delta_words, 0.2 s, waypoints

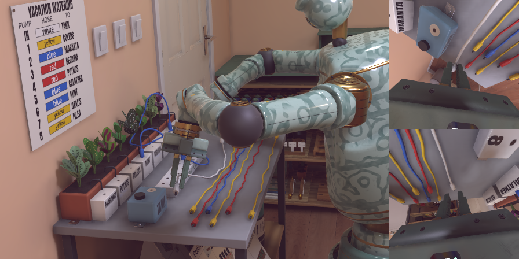R 59 565 1850, -5 80 59, -100 -2 -5, 19. L -74 536 1310, -25 93 -28, 96 26 3, 12. Base. Camera 632, -2 29 96, 100 6 0

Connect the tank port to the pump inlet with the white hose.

R right 4 down 25 away 12 tipaway 2 ccw 1 tipright 1 L right 0 close 12 B500500500
